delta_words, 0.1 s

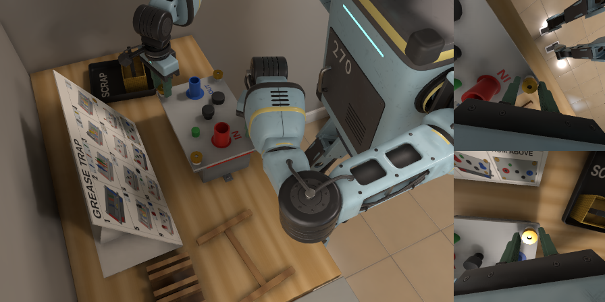R -146 719 728, 1 100 0, -68 0 74, 37. L 111 721 573, 1 100 0, 93 -1 -36, 37. Base. Camera 1705, 4 81 58, 100 -5 0

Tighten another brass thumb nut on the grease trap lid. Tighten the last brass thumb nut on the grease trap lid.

R right 0 ccw 1 L right 0 ccw 1 B500500500
